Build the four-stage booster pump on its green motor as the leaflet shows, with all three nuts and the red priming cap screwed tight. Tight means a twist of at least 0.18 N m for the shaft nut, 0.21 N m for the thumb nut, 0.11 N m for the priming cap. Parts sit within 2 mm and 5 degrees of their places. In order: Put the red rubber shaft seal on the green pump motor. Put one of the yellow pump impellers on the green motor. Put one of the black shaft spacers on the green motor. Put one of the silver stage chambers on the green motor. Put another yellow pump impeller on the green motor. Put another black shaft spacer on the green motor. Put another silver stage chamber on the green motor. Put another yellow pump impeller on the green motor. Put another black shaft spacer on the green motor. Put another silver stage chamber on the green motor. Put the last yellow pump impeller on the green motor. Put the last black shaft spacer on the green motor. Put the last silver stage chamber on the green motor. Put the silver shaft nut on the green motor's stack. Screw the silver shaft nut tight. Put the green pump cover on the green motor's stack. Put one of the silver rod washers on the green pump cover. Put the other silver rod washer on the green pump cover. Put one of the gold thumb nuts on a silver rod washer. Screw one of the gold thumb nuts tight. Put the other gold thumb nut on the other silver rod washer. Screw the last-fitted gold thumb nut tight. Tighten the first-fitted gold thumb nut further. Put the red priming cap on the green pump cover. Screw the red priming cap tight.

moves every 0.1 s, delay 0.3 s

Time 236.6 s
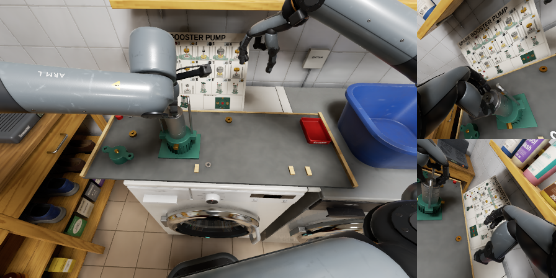C551 R534572374500600500427500568067t516505624i527588625m506589625r487541567e608551294 L473589347501600500529500404031t516477623i526429625m506429625r487460567e398530282 E488552

Lt500496500i500505500m500505500
Lm500505500
Lt500497500i500505500m500505500
Lt500497500i500505500m500505500
Lt500497500i500505500m500505500
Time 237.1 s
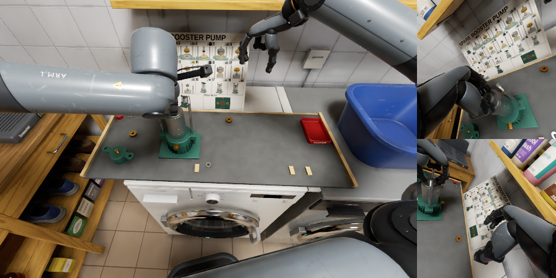C551 R534572374500600500427500568067t516505624i527588625m506589625r487541567e609551294 L473589347500600500529500404024t516474623i525433625m506433625r487460567e398530282 E488552

L500500500500502500500t500499500i500501500m500501500
L500500499500509500500t501492498i500503499m500503498r500500498
L500500499500519500500t502485496i500506498m500506497r500500497
L500500499499535499500t502483495i499508497m500508496
L500500499499548499500t501483495i499510497m500509496r500500497e475505476
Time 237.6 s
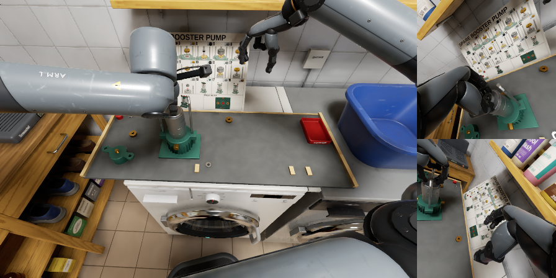C551 R534572374500600500427500568067t516505624i527588625m506589625r487541567e609551294 L473589347500600500526500404020t516473624i525436625m506437625r487460566e398530282 E488552

L500500499500550499500m500510496r500500497
L500500499501548499500
L499500499500546499500r500500497
L499500499500544499500
L500500499500535499500
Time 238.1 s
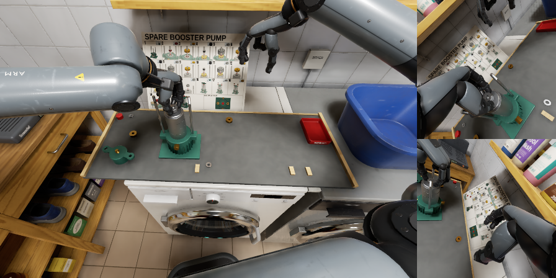C551 R534572374501600500427500568067t516505624i527588625m506589625r487541567e609551294 L474589347500600500454499411016t517471623i525437625m506437624r487460562e389533273 E488552

L500500499500518499500r500499498
hold
hold
Lt501487497i499507498m500507498r500499499
Lt500495499i500503499m500503499r500499500
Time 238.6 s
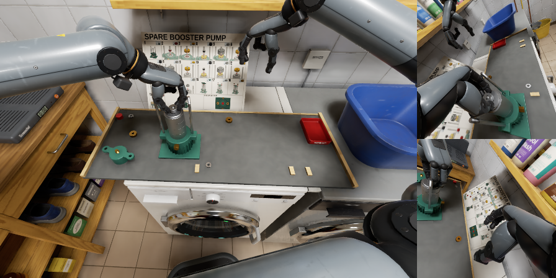C551 R534572374501600500427500568067t516505624i527588625m506589625r487541567e609551294 L473589347501600500413501451016t517471623i525438625m506437624r487459559e388536273 E488552

Lt500501500i500499500m500499500r500500501
Lt500501500i500499500r500501501
Lt500502500i500498500m500498500
Lt500502500i500498500m500498500
Lt500505500i501494500m500494500r500500501
Lr500501504
Lt500502500r500501506
Li500498500r500500506
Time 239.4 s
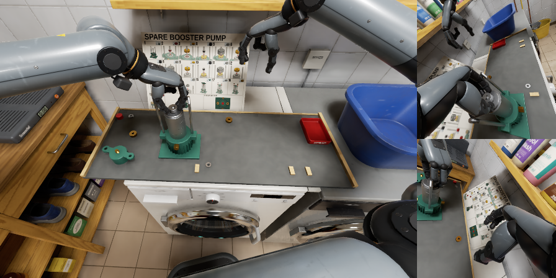C551 R534572374501600500427500568067t516505624i527588625m506589625r487541567e609551294 L473589347501600500413500451022t516473623i525435625m506434625r487459558e388536273 E488552

L500499500500499500500i500498500
L500499500500485501500r500500502
L500500500500467501500
L500500499500459500500r500500501
L501500499500458500500i500501500
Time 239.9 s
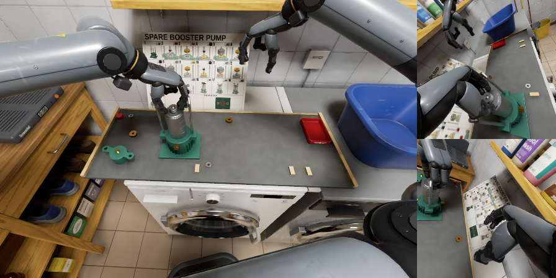C551 R534572374501600500427500568067t516505624i527588625m506589625r487541567e609551294 L473589347501600500413501450030t516477623i526430625m506429625r487460565e388536273 E488552

L501500500500456500500
L501500501501455500500
L501501501501455501500
L501500501500456501500e526494524
L500499500500469501500
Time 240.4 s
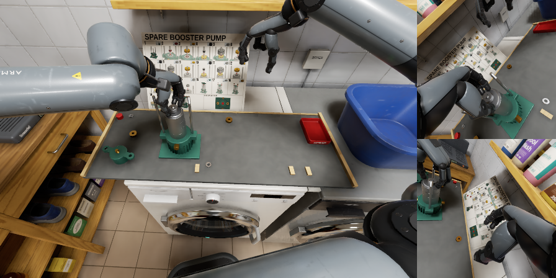C551 R534572374501600500427500568067t516505624i527588625m506589625r487541567e609551294 L473589347500600499468500405031t516477623i526429625m506429625r487460567e389533273 E488552

L500500500500486501500
hold
hold
L499500499
hold
